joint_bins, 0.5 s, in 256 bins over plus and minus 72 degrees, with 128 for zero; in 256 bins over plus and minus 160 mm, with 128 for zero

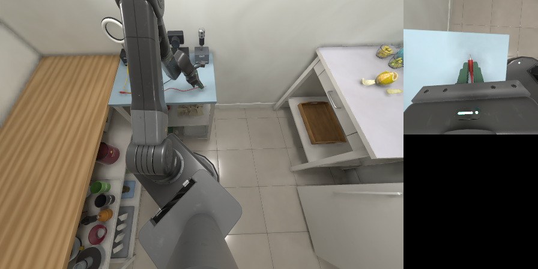R joints 48 58 96 -57 33 128, 309 -483 35, -27 -38 -88, -82 57 0, 10. Torso joints 484. Base. Camera -129 -43 720, 27 -27 -93, -71 -70 0

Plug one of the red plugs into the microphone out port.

133 126 127 112 113 106 1 128 128 128 128
